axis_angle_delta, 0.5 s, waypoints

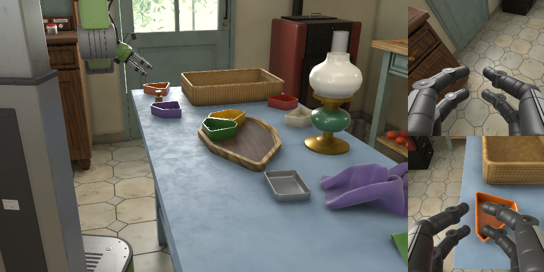R 534 -213 97, 29 -70 -65, -92 -38 0, 17, tips 18 -16 147, 18 16 147, -18 17 147, -18 -17 147. L 708 364 200, 74 -27 -62, -51 -82 -25, 17, tips 18 16 147, 18 -17 147, -18 -17 147, -18 16 147. Base. Camera -1014 -644 444, 92 11 -38, 12 -99 -1

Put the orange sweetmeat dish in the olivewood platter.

right position: 1.8 -4.5 -4.3; rotation: 0.87 0.47 -0.17 0.5; gripper: 1.7; index: 0.0 0.0 0.0; middle: 0.0 0.0 0.0; ring: 0.0 -0.1 0.0
left position: 0.0 0.0 0.0; gripper: 1.7; thumb: 0.0 0.0 0.0; index: 0.0 0.0 0.0; middle: 0.0 0.0 0.0; ring: 0.0 0.0 0.0
base: 0.0 0.0 0.0
